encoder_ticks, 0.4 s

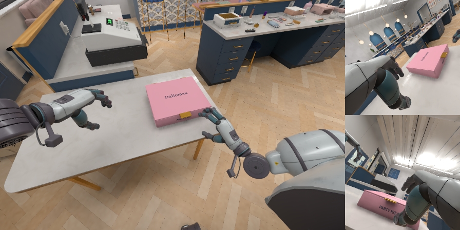R joints 55 85 -95 135 -83 -67 143, 469 -284 107, 80 31 -51, 55 -2 84, 80, tips 21 8 153, 30 108 155, 5 108 154. L joints 107 70 -93 138 41 -41 51, 579 124 226, 24 -20 -95, -75 59 -31, 70, tips 21 -13 153, 30 -103 154, 6 -103 154. Torso joints 468. Base. Head -20 52. Camera 193 -26 621, 58 -21 -79, -34 -94 0
2679,3014,962,3581,1101,1285,3680,80,21,8,153,30,108,155,5,108,154,3267,2844,984,3620,2519,1581,2623,70,21,-13,153,30,-103,154,6,-103,154,468,0,0,2048,1820,2639

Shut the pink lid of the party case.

done
